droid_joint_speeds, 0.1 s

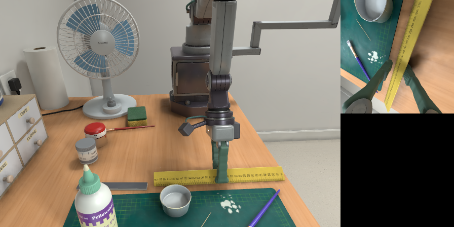R joints 1 62 119 -2 -21 90, 421 -7 22, 35 0 -94, -94 -1 -35, 25. Camera 843 -128 405, -89 2 -46, 3 100 -2

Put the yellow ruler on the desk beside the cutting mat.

[-0.01, -0.01, 0.15, 0.01, -0.14, -0.01, 0.69]
